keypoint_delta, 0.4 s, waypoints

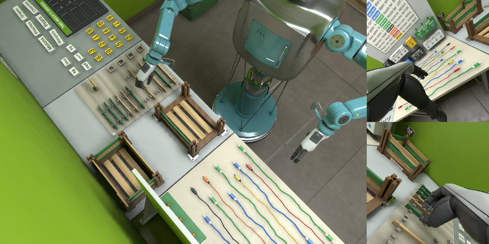R -172 1337 743, -4 100 -3, -75 -5 -65, 15, tips 15 32 124, 24 62 125, 7 62 125. L 494 1257 400, 0 100 0, 64 0 77, 96, tips 15 12 123, 21 -106 124, 4 -106 125. Base. Camera 1476, 0 92 38, 100 0 0

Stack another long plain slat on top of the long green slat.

R417578611513499509506502503t500501500i500500500m500500500 L500500500
